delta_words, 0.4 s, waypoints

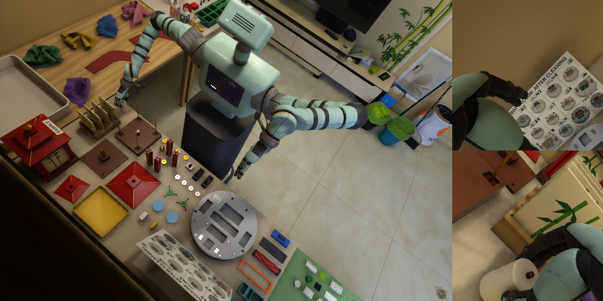R -306 1254 960, 0 100 0, -60 0 -80, 28, tips 13 17 104, 20 58 105, 5 58 105. L 239 764 400, 0 100 0, 60 1 80, 81, tips 13 10 103, 18 -89 104, 3 -90 105. Base. Camera 1320, 19 85 50, 98 -22 0

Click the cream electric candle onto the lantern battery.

R up 83 away 2 tipaway 0 close 15t502528491i498486495m500486495 L right 0 tipaway 0 B500501500
